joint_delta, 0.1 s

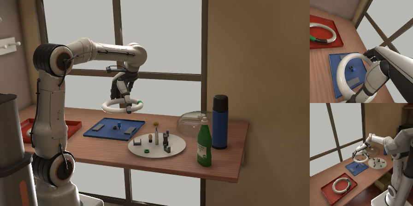R joints 10 3 100 16 74 -94, 583 42 905, -1 1 -100, 63 78 0, 136, tips 27 -37 164, 32 168 168, 5 168 176, -20 161 170, -46 160 137. Torso joints 278. Base. Camera -749 -806 1433, 85 43 -31, 44 -90 -3

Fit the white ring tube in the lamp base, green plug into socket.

R508462540498441593500t494508503i499485507m501484504r502485505l499503497 B500500500
